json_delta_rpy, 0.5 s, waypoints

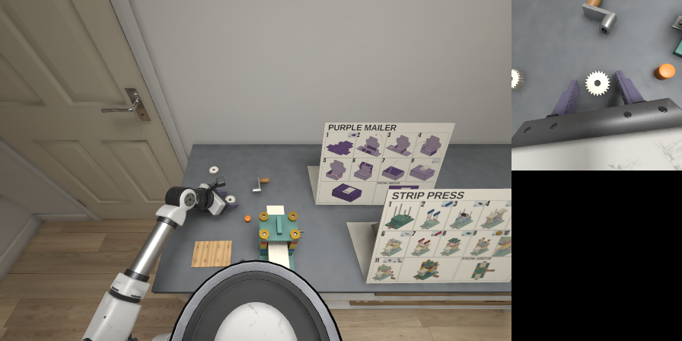R 656 99 18, 45 -49 -74, -73 -68 0, 62. Base. Head 0 50. Camera 247 0 674, 64 0 -77, 0 -100 0

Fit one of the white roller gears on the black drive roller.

{"arm": {"position": {"x": 0.8, "y": -0.9, "z": -3.2}, "rotation": {"roll": 0.1, "pitch": 0.0, "yaw": 0.0}, "grip": 0.20}}
